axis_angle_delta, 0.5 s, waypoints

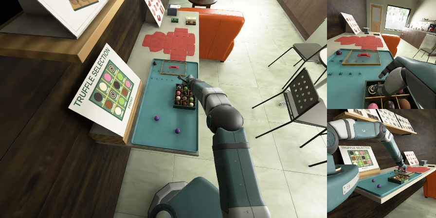R 466 695 75, -20 52 -83, 93 36 0, 12, tips 15 28 124, 15 66 125, 7 43 74. Base. Head 55 58. Camera -22 230 797, 30 43 -85, 82 -57 0

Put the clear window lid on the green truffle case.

position: 0.0 0.1 -0.1; rotation: 0.28 0.71 0.65 0.3; gripper: 1.2; thumb: 0.0 0.0 0.0; index: 0.0 0.0 0.0; middle: 0.0 -0.1 -0.1
base: 9.9 0.5 5.5
head: -0.1 0.0
